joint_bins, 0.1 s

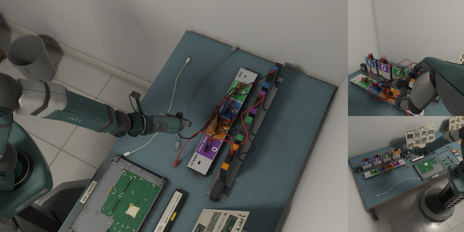R joints 23 20 128 -23 49, 588 -185 251, 58 25 -78, 50 -86 9, 10, tips 18 30 106, 18 63 108, 6 45 63. Torso joints 686. Base. Camera 298 -690 1431, 21 40 -89, 80 -60 -7

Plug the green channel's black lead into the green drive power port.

128 130 130 119 140 0 128 128 128 128 128 128 128 128 128 128 128 128 128
